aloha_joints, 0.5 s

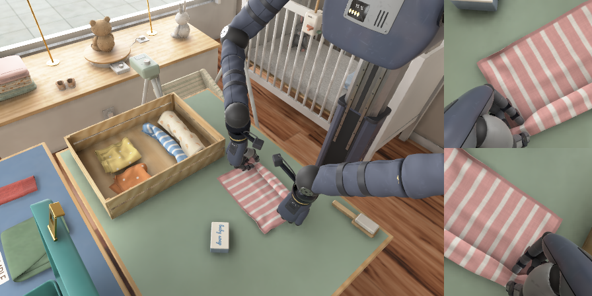R joints 25 30 -63 91 44 -79 61, 337 -101 826, -68 17 -71, 71 -8 -70, 5, tips 15 32 124, 16 59 126, 6 44 71, -10 41 62, -21 39 56. L joints 65 27 -122 87 75 -44 71, 350 93 825, -69 -13 -71, -72 5 69, 3, tips 15 -33 124, 16 -60 126, 6 -43 70, -10 -41 62, -21 -40 56. Torso joints 879. Base. Camera 870 332 1604, -46 -51 -72, -77 64 3
[1.139, 0.463, -2.125, 1.520, 1.316, -0.760, 1.248, 0.03, 0.015, -0.033, 0.124, 0.016, -0.060, 0.126, 0.006, -0.043, 0.070, -0.010, -0.041, 0.062, -0.021, -0.040, 0.056, 0.431, 0.518, -1.101, 1.587, 0.775, -1.372, 1.066, 0.05, 0.015, 0.032, 0.124, 0.016, 0.059, 0.126, 0.006, 0.044, 0.071, -0.010, 0.041, 0.062, -0.021, 0.039, 0.056, 0.879, 0.000, 0.000, 0.000]

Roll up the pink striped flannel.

[1.147, 0.469, -2.124, 1.534, 1.313, -0.766, 1.254, 0.11, 0.015, -0.028, 0.124, 0.015, -0.066, 0.125, 0.006, -0.043, 0.074, -0.010, -0.040, 0.066, -0.021, -0.039, 0.059, 0.431, 0.524, -1.098, 1.600, 0.777, -1.380, 1.071, 0.12, 0.015, 0.028, 0.124, 0.015, 0.066, 0.125, 0.006, 0.043, 0.074, -0.010, 0.040, 0.065, -0.021, 0.039, 0.059, 0.879, 0.000, 0.000, 0.000]
